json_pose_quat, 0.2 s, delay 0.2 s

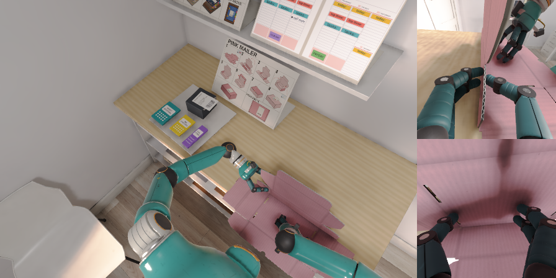R 422 -48 21, 49 3 -87, 2 100 4, 101, tips 0 -60 145, 12 61 145, -12 57 147. L 483 124 50, -6 -94 -32, -100 6 1, 2, tips 0 4 136, 12 -12 142, -12 -18 143. Base. Camera 33 -82 1190, 36 42 -84, 66 -75 -9
{"right": {"position": [0.422, -0.048, 0.021], "rotation": [0.255, 0.013, 0.967, 0.019], "gripper": 0.101, "thumb": [0.000, -0.060, 0.145], "index": [0.012, 0.061, 0.145], "middle": [-0.012, 0.057, 0.147]}, "left": {"position": [0.483, 0.124, 0.050], "rotation": [0.426, 0.562, -0.588, 0.396], "gripper": 0.002, "thumb": [0.000, 0.004, 0.136], "index": [0.012, -0.012, 0.142], "middle": [-0.012, -0.018, 0.143]}, "base": [0.000, 0.000, 0.000]}

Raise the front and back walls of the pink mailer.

{"right": {"position": [0.424, -0.051, 0.007], "rotation": [0.253, 0.016, 0.967, 0.006], "gripper": 0.099, "thumb": [0.000, -0.058, 0.145], "index": [0.012, 0.060, 0.147]}, "left": {"position": [0.459, 0.163, 0.043], "rotation": [0.352, 0.640, -0.567, 0.381], "gripper": 0.042, "thumb": [0.000, 0.030, 0.145], "index": [0.012, -0.030, 0.147], "middle": [-0.012, -0.028, 0.147]}}
